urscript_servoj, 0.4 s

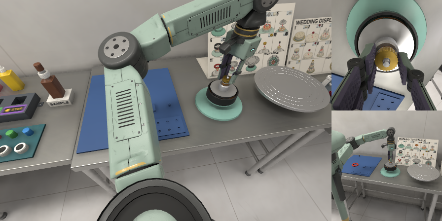R joints -10 105 74 91 74 105 162, 636 -314 141, 0 0 -100, -92 -39 0, 30. Torso joints 561. Base. Head -10 50. Camera 232 -13 486, 63 -11 -77, -17 -99 0
servoj([-0.1736, 1.8335, 1.2884, 1.5799, 1.2932, 1.8410, 2.8314])
rq_move(191)
set_torso([0.561])
set_base([0.000, 0.000, 0.0000])
set_head([-0.1732, 0.8741])

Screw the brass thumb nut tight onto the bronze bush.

rq_move(158)
set_head([-0.1725, 0.8722])
